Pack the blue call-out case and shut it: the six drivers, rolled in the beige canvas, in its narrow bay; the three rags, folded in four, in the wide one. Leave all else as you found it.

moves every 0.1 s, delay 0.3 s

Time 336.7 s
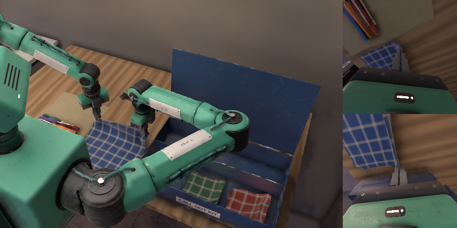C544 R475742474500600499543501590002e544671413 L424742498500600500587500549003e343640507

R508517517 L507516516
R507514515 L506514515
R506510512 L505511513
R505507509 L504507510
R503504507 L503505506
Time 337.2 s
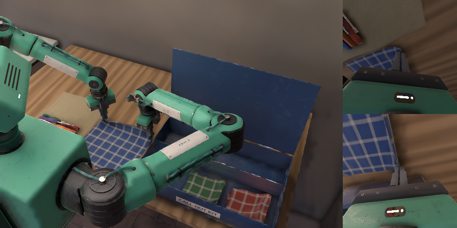C544 R479752483500600499543501590002e541677416 L429752507500600500587500549003e348648510

R501501503 L501502503
hold
hold
hold
R500498500500500500518 L499498499500500500517
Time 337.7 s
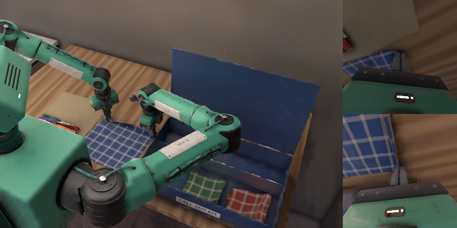C544 R481756487500600500543500590002e540679418 L431756512500600500587500549003e350652510

hold
hold
hold
hold
hold
R500499499
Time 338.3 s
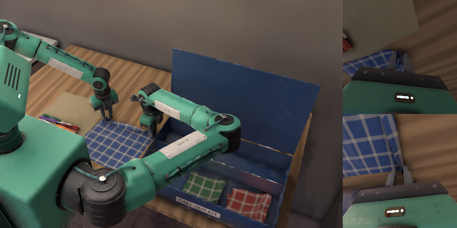C544 R481756487500600500543501590020e540679418 L431756512500600500587500549020e350652510

hold
R500499498 L501499499
hold
R500499499 L500498499
hold
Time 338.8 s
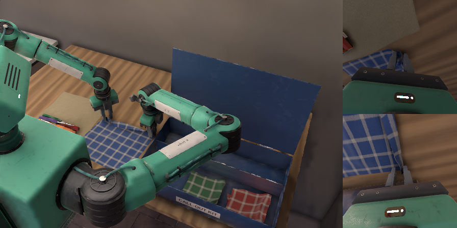C544 R482756487500600500543500590020e540679418 L431756511500600500587500549020e350652510

hold
R503498505500500500503 L501498506500500500503e505501500
R506497511500500500505 L503497512500500500508
R506493515 L505494517
R504488516 L505489519500500500511
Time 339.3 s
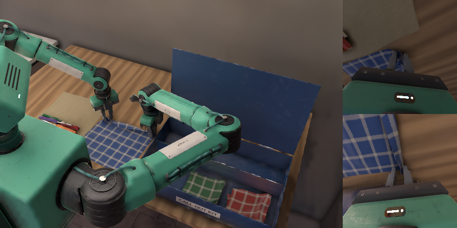C544 R482756487500600500543501590020e540679418 L431756512500600500587500549020e351652510

R500482513 L504482516501503500500
R497479508500500499503e494489508 L503478510501507500500
R496481503 L501481503500511500500
R496486498 L499486499500513500503
R495489496 L498490496500515500500
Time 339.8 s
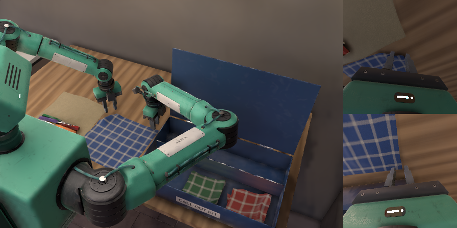C544 R484751495500600499543501590028e538678421 L434751521500600500589500546031e352652510

R495490496500500500503 L498490495500516500500
R495491495 L497491494500515500500e498499500
R494491494 L497491493500515500503e498496499
R494492493 L497492493500515500500
R494494493500500500503 L497493493500515500500
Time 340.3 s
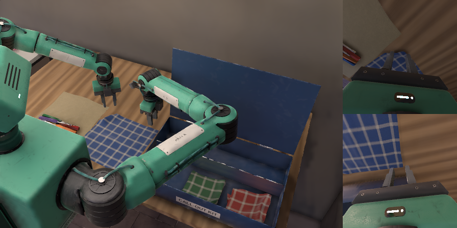C544 R482745495500600499543501590031e537673422 L433744520500600500598500521034e349650510

R495495493 L497495492500516500500
R495495493 L497496493500516500503
R495496493 L496497493500515500500
R495497493 L496497493500515500500
R495498493 L497497493500515500500e499500500
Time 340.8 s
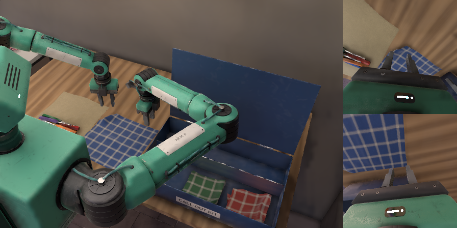C544 R479742491500600499543500590034e537672421 L432742517500600500600500492040e347648509

R495498494500500500503 L498498493500515500500
R495499494 L498499493500515500500
R495499493 L497499493500515500500
R495499493 L496498493500516500500
R496498493 L497498493501516500500
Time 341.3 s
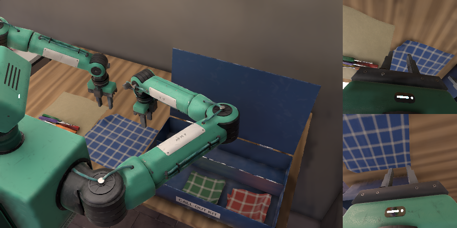C544 R476741488500600499543500590037e538671421 L430741513500600500593500464040e345647509

R496498493 L497499493501515500500
R496499494500500500503 L497499493500515500503e500500500
R495499494 L497499493500515500500
R495499493 L497498493500515500500
R495498493 L497498493500515500500
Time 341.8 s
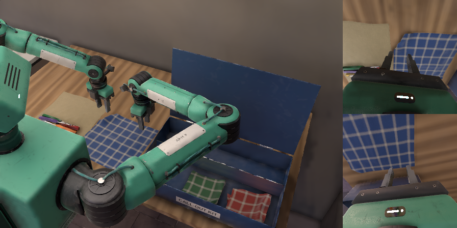C544 R474741485500600499543500590037e538671420 L429741510500600500579500438042e343649510

R495498493 L497498492500515500500
R496499493 L497499492500515500500
R496499493 L497499493500515500500
R496499493 L497499493500516500500
R496499493500500500503 L497499492500516500500e501500500
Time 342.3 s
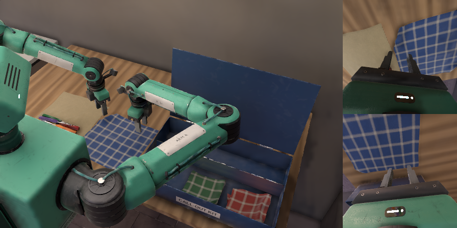C544 R471741482500600499543501590040e538671420 L427741506500600500558500418043e341649509

R495499493 L497499492500515500500e502499500
R496498492 L497498492500515500500e499503501
R496499492 L496499492500515500500e499505501
R496499492 L496499492500515500500
R496499493 L497499492500515500500
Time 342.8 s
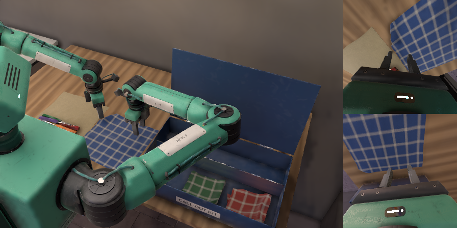C544 R469741479500600499543501590043e539672420 L426741503501600500531500405043e340648509

R496499493 L497499492501515500500
R496499492 L497499492501515500500
R496499492 L497499491500515500503
R496499492 L497499491500516500500
R496499491500500500503 L497499492500516500500e501500500
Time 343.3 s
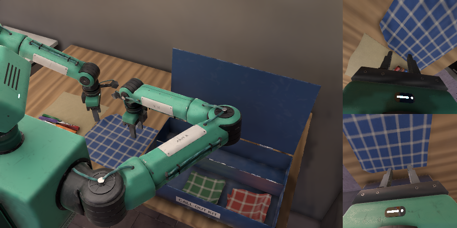C544 R467742475500600499543501590043e539672419 L424742499500600500502500400043e338649509

R496499491 L496499492500515500500
R497499492 L497499491500514500500
R497500493 L497499492500513500500
R497500494 L497499493500511500500
R498499495 L498499495500508500500
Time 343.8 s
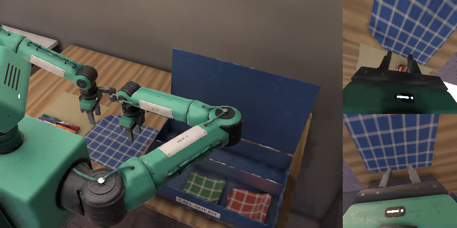C544 R465742471500600499543501590046e539672418 L422742495500600500473500404046e337649509

R498499496 L499499496500506500500
L499499497
L499499499500501500500
hold
hold
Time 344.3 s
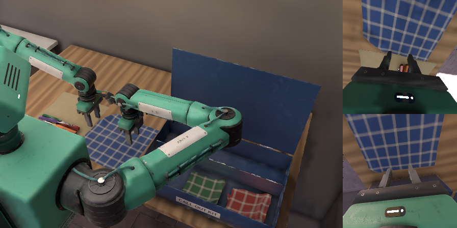C544 R464743469500600499543501590046e540673418 L421742492500600499457500409046e336650509

R500512499e499507501 L500513499
R500527499e499515501 L500527499
R501533500e497519502 L500533499
R501530500e498518501 L500530500
R500518499e499513500 L499518499
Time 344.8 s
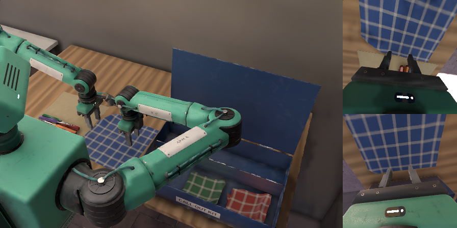C544 R464746468500600499543501590046e540673418 L421746492500600499457500410046e337651510

Re500504500 L499505498
hold
hold
hold
R500500499 L500500500
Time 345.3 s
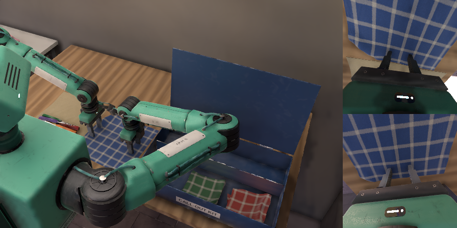C544 R464757469500600499543501590046e539680419 L421757492500600499457500410046e340658511

R500502499 L500501499
R499503499 L500502499
R499502499 L500502499
R500502499 L499502499
R500502499501500500485 L499502499500500500485
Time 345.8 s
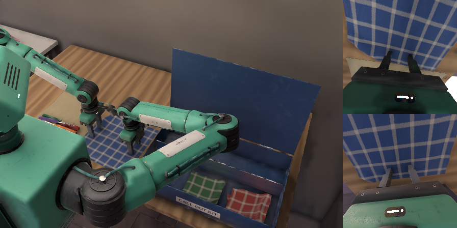C544 R464758469500600499543501590046e539680419 L421758492500600499457500410046e340658511

R500502499 L499502499
R500502500500500500500
hold
R501502500500500500490 L500502500500500500490
R501502500500500500490 L500503500500500500490
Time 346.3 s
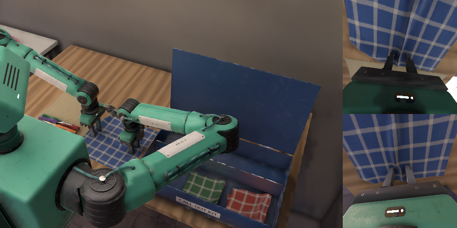C544 R464759468500600500543500590031e539681419 L421759492501600500457500410031e340659511

R500502500500500500493 L499502499500500500494
hold
hold
hold
R501502499501500500492 L499502499500500500492
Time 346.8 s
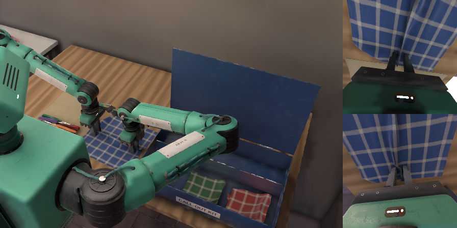C544 R464759469500600499543501590015e539681419 L421759492500600500457500410016e341659511

R501502499501500500492 L499502499500500500492
hold
hold
hold
hold
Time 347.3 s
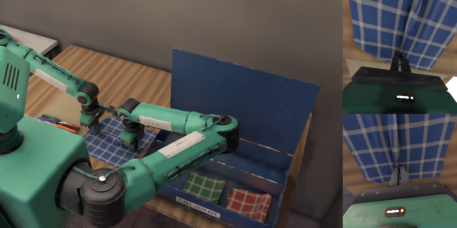C544 R464759469499600500543500590006e539681419 L421759492501600500457500410008e341659511

hold
R501502499500500499495
hold
hold
hold
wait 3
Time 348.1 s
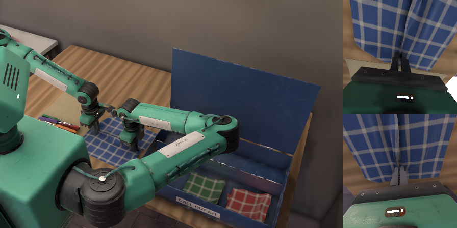C544 R464759468500600500543500590002e539681419 L421759492501600500457500410008e341659511

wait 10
R500503499
hold
R501502499
hold
hold
hold
hold
hold
hold
hold
hold
hold
R501503499
L499503500
hold
R501502499 L499502500
hold
hold
hold
hold
hold
R500503499
hold
R501502499
hold
hold
hold
hold
hold
hold
L500499500
hold
L500499499500500500495
hold
hold
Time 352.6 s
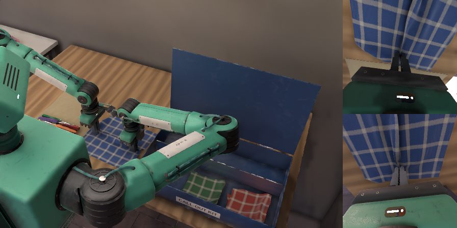C544 R464759468500600500543500590002e539681419 L421759492500600500457500410007e340659511

hold
L499501499500500500510
L499502499500500501495
hold
hold
hold
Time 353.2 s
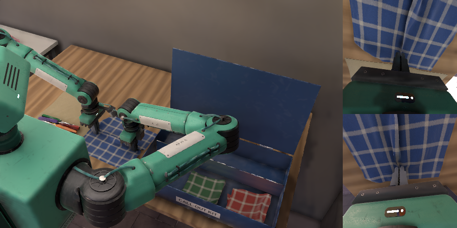C544 R464759468500600500543500590002e539681419 L421759492500600500457500410004e340659511

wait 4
R501498500 L499497500
R501492500 L500491500
R501484500 L500484500
R500477500 L500478499
R501473501 L500473500
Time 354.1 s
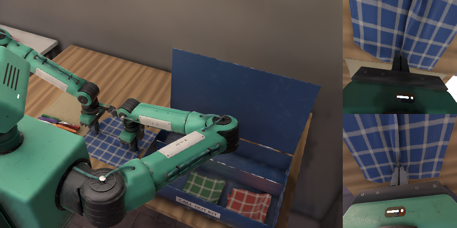C544 R464759469500600500543500590002e539681419 L421758492499600500457499410002e341659511

R502470503499501500500 L501471501e499484497
R503470505 L503471503e500484497
R505471508500500500500 L505472506
R507473510 L506473509
R508473512 L507473511
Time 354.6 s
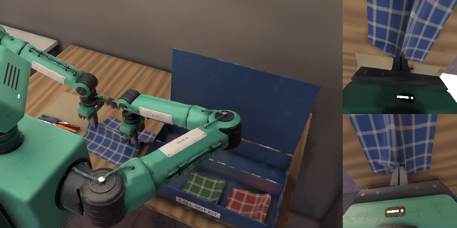C544 R465747470500600499543501590002e540675418 L421747493500600500457500410002e338653510

R509474513 L508474511
R509475514 L508476512
R511481518 L510482516
R512488521 L512488519e511499501
R512494521 L512493519e512500501
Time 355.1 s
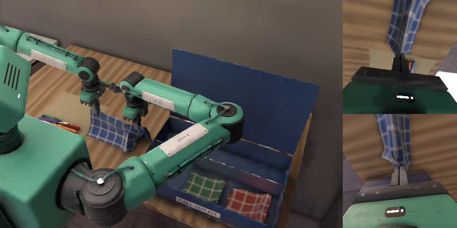C544 R469733476500600499543501590002e540667418 L425733498499600499457499410002e338646509

R512496518 L511495518e511501501
R509496514 L508497513
R506496510 L506497509
hold
hold
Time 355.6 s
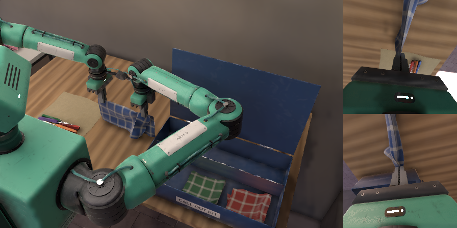C544 R475727487500600499543501590002e539665419 L431727508499600499457499410002e342645508

R499499499
hold
hold
hold
hold
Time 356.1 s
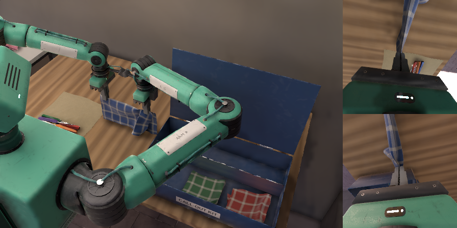C544 R477727489500600499543501590002e538665420 L433727511499600500457499410002e343645509

hold
hold
hold
hold
hold
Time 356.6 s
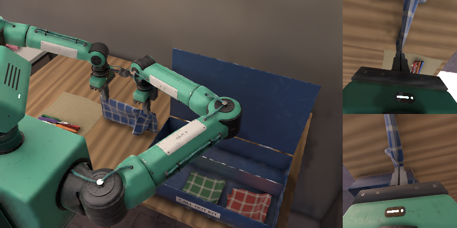C544 R477727490500600499543501590002e538665420 L433727511499600500457499410002e343645509

hold
hold
hold
hold
hold
